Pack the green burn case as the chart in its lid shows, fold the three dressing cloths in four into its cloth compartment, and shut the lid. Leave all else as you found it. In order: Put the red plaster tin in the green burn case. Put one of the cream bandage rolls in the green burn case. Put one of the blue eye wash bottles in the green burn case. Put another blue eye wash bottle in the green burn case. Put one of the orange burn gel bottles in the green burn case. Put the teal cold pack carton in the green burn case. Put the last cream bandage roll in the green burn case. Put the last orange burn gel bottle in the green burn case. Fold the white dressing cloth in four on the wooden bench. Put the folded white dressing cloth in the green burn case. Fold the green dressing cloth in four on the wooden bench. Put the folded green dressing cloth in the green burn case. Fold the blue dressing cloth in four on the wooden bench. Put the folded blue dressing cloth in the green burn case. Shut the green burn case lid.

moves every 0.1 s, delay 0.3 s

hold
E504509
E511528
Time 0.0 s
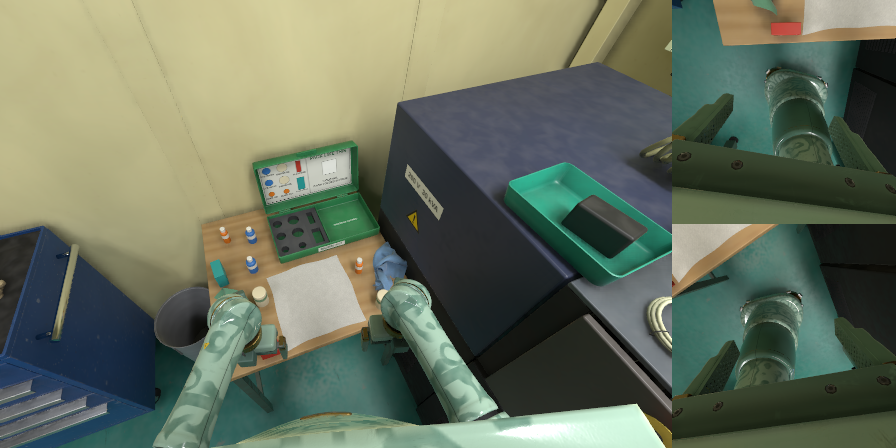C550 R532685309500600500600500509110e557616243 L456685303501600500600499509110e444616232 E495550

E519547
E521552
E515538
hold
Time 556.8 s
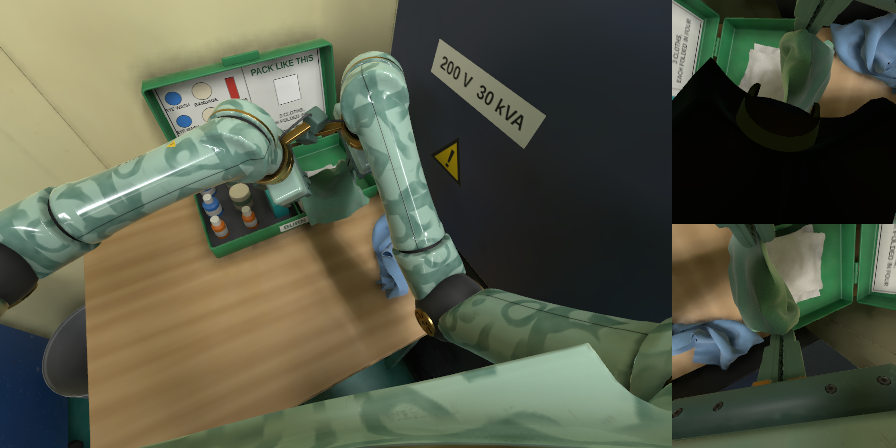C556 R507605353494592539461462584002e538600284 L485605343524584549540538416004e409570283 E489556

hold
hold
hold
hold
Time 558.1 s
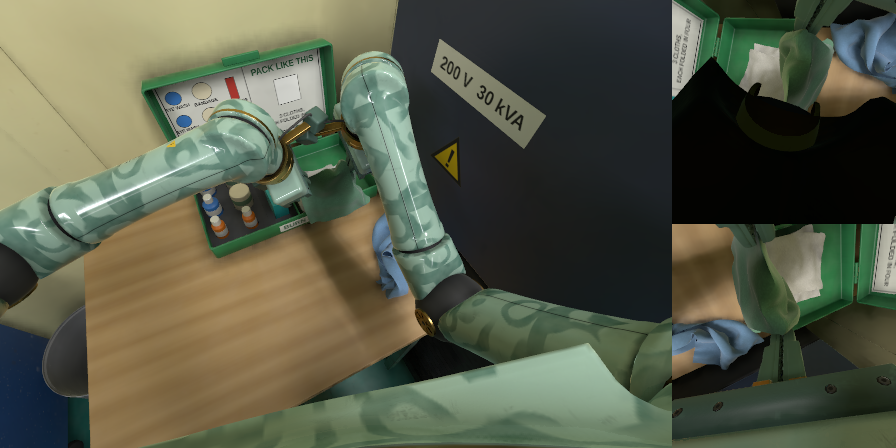C556 R507605353494592539461462584002e538600284 L485605343524584549540538416004e409570283 E489556

R492497514498500500500 L492498513
R491497515497500499500 L491497515
R491497516497499499500 L491497516
R490497517497499500500 L491497516
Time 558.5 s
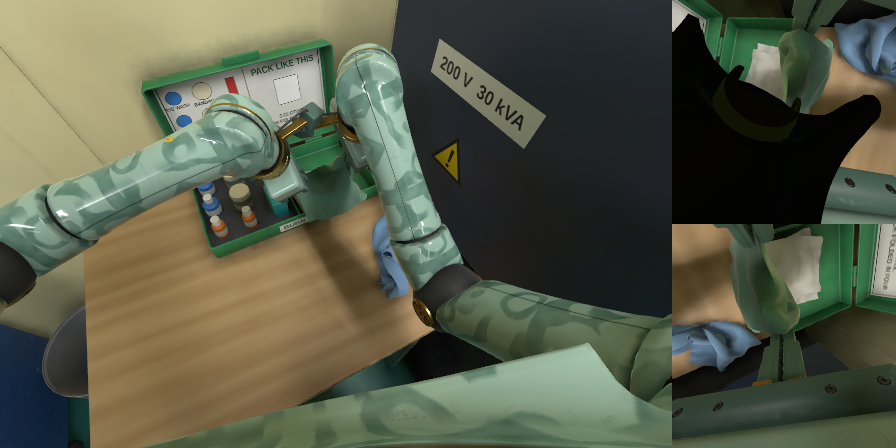C556 R506605357494593536460464585002e537597287 L484605346524584549540537416004e409569283 E489556

R490497517497499500500 L491498515
R491497516497500500500 L491498515
R490497516497500500500 L491497515
R490497517497500500500 L491497515
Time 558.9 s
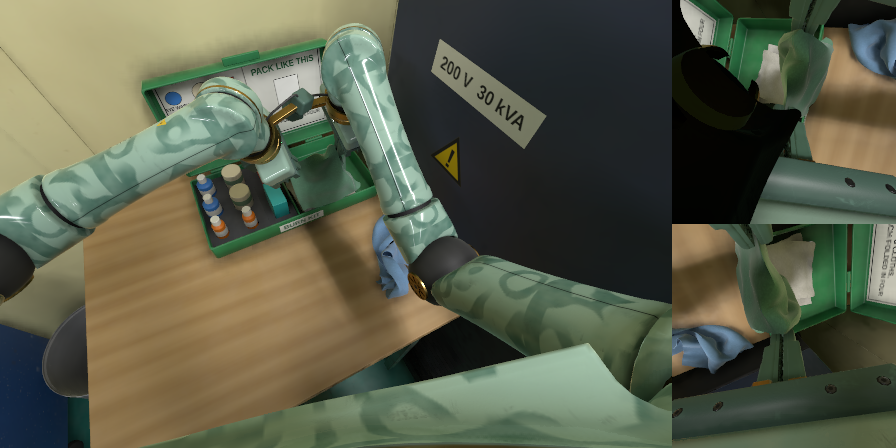C556 R502604364494595532459469586002e535591294 L480604353524584549540537416004e409568284 E489556

R491498517 L491498515
R492499517500501501500 L491498516
R494502517501502502500 L492499516501500500500
R495504517503503502500 L494501515502500501500
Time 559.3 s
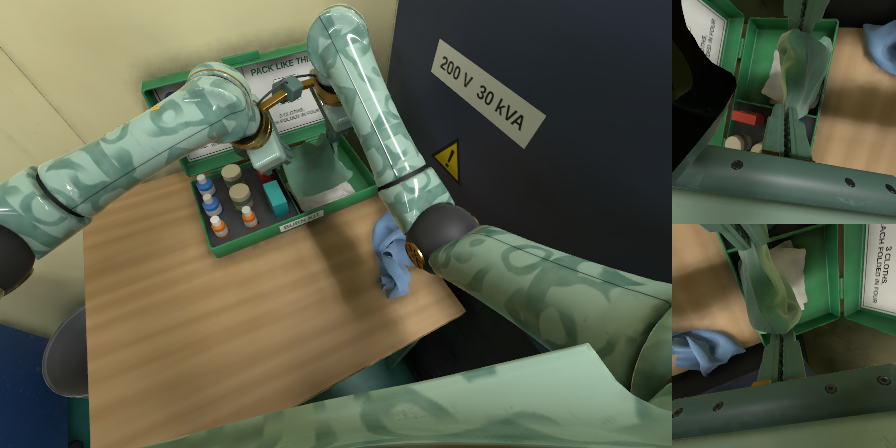C556 R497603371495596527459473587002e534583301 L476603359524584549540537416004e409566285 E489556

R496506517505503503500 L496504515503500501500
R497506517507504503500 L497505515503500501500
R498507518507505503500 L498506514503500502500
R498507517507505504500 L498506514504500502500
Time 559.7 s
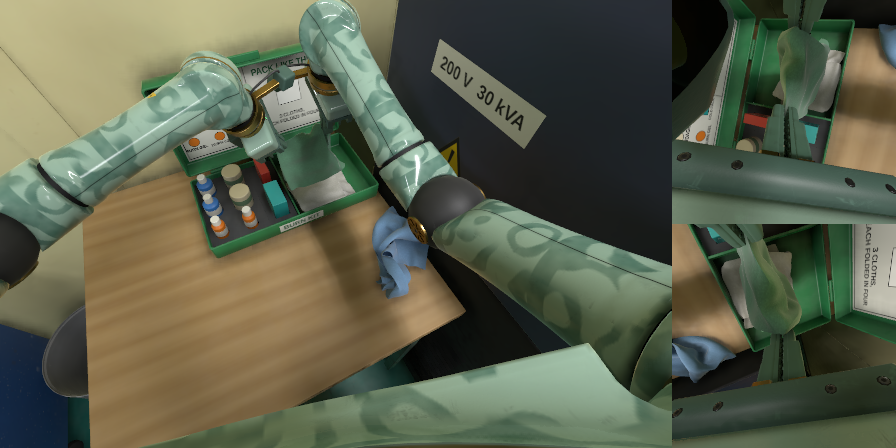C556 R495604378494596528462472588002e534577306 L473603366523584550539538417004e411565286 E489556

R497508517507505504500 L498506515504500501500
R498508517507505503500 L498506515503500501500
R498507518507505503500 L498506515503500502500
R498507517507504504500 L498506514504500502500
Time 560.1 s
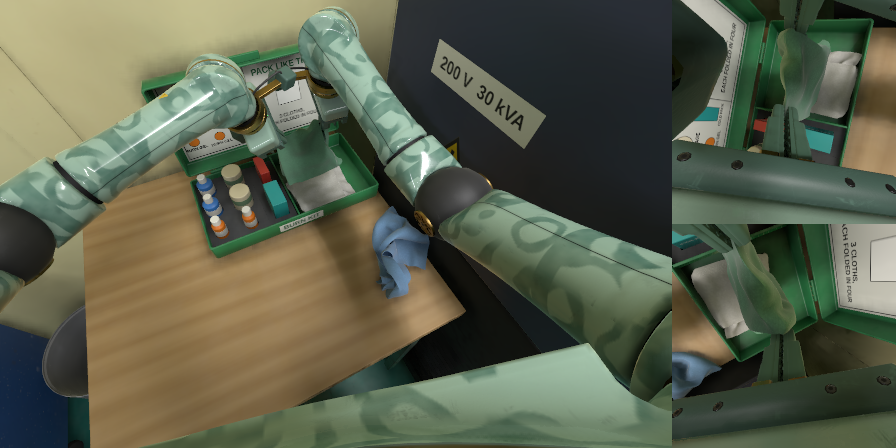C556 R494607386492593537469463588002e536575308 L472606373522582553538543418004e414566287 E489556

R497507516507504504500 L497506514504499501500
R497507514506504503500 L498506514504500501500
R496507512505504503500 L498506515503500502500
R496507511504504503500 L498505514503500502500
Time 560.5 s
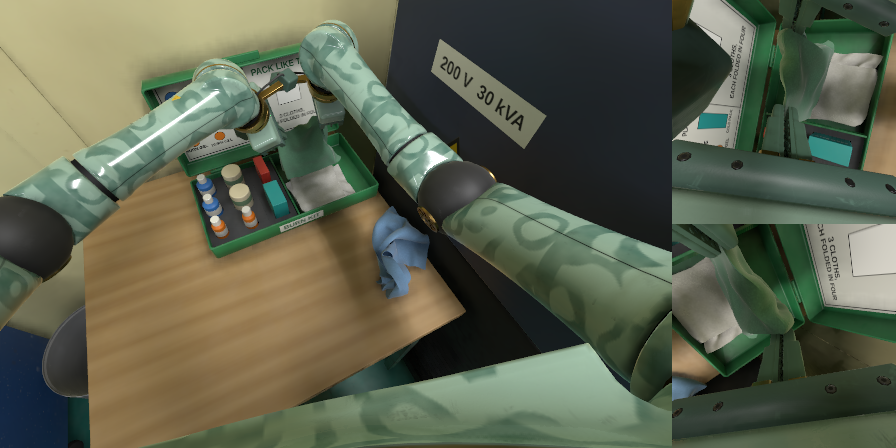C556 R493611393491589546477454586002e537574309 L471609379520580557537547420004e418566288 E489556

R496507509504503503500 L497505512503500501500
R496507507503502503500 L497505510503500501500
R497507506502502503500 L496505509503500501500
R497507507502502503500 L497505508
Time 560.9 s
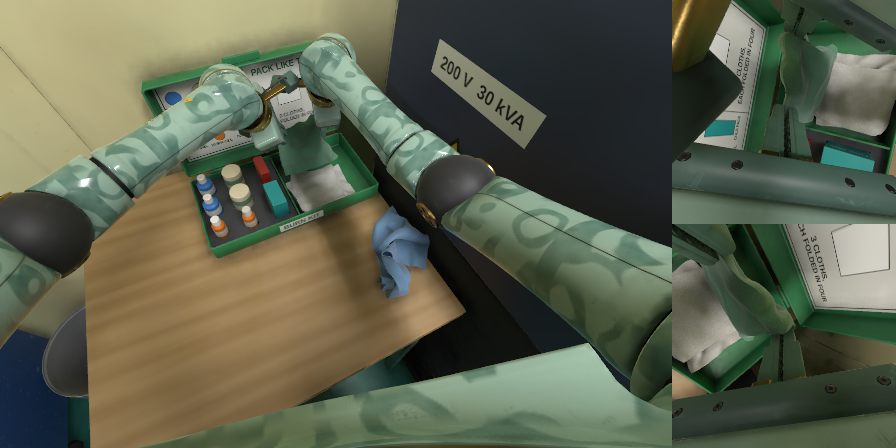C556 R491614399490585552484447583002e536572309 L470612386518578560536551422004e423566290 E489556

R498507505502502502500 L497505507502501501500
R498508503 L496505507502501501500
R499508501501500501500 L497505506
R500508501 L498506505501500501500
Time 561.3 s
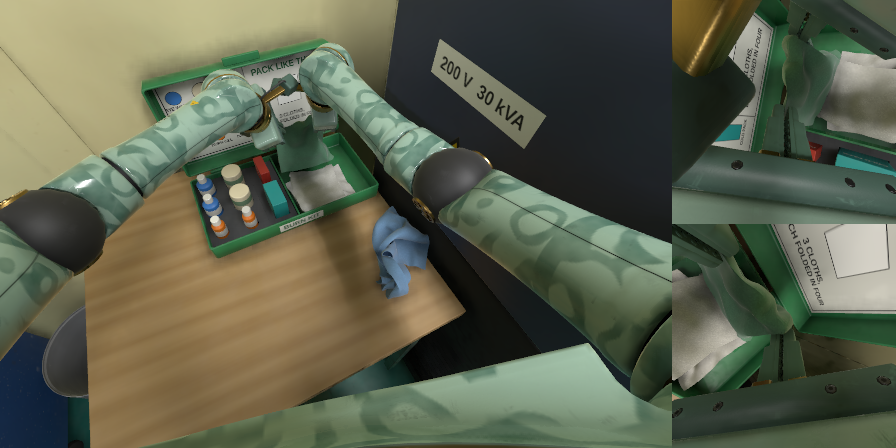C556 R490617402488582555489444582002e534569310 L469614390518576563535555424004e426566291 E489556

R501509500 L499506503
R500508500 L499507501
R499508500 L499507500
R499508500 L499508500
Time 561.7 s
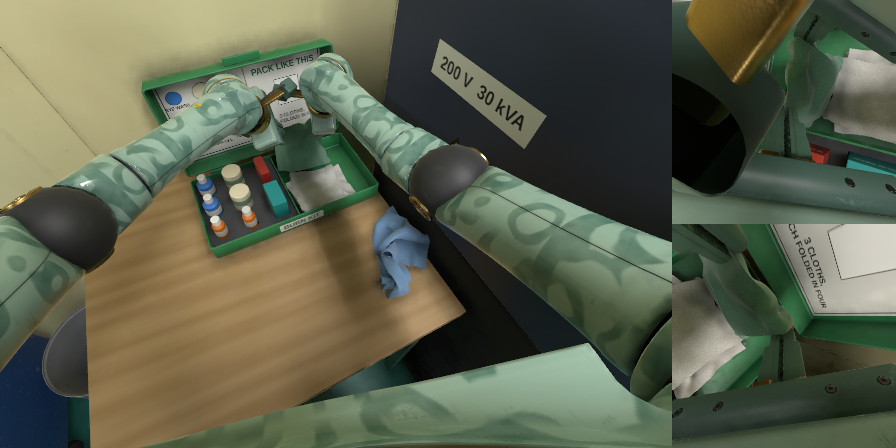C556 R490621403488582557490442581002e533569310 L467617393517575564534556425004e430566291 E489556

R500508499 L500507500
R500506499 L500506500
R500504499 L501503500
R500502500 L500502499
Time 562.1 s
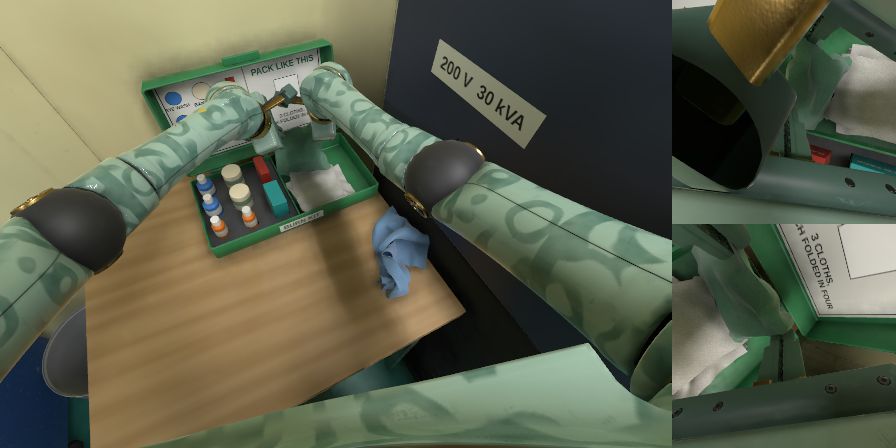C556 R490625403488582557490442581002e531567310 L467620393517575564534557425004e432566291 E489556

hold
hold
R500500499
hold
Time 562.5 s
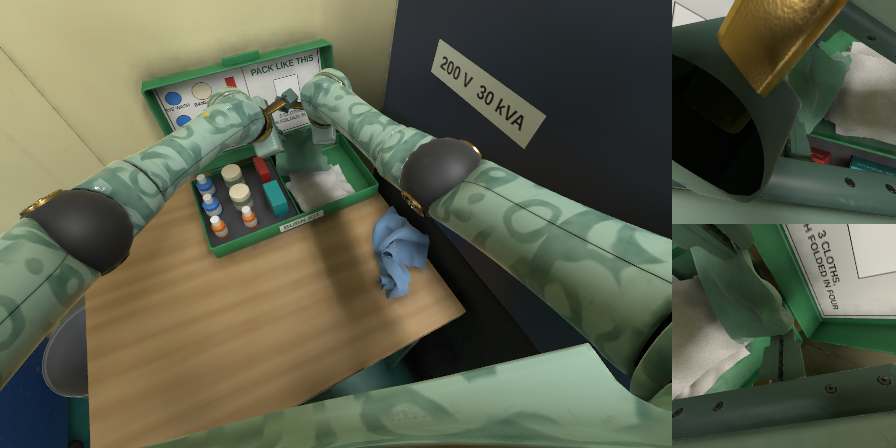C556 R489627403488582557490442581002e530566310 L467622393517575564534557425004e433567291 E489556

hold
hold
hold
hold
